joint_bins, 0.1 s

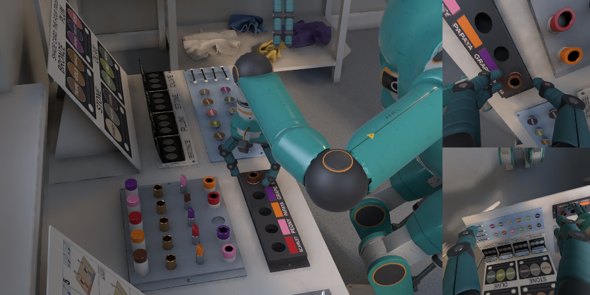R joints 137 55 -65 114 117 -100 4, 385 -48 256, 0 0 -100, 0 100 0, 126, tips 0 -75 146, 12 74 147, -12 74 147. L joints 90 65 -54 120 -96 98 54, 445 176 30, -3 3 -100, 94 -33 -4, 51, tips 0 37 145, 12 -31 147, -12 -31 147. Torso joints 317. Camera 518 1133 816, -1 -80 -60, -100 1 0

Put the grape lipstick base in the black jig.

128 128 128 128 128 128 128 255 128 128 128 128 128 128 128 128 128 129 128 129 128 129 129 128 100 128 127 128 128 128 127 128 128 128 128
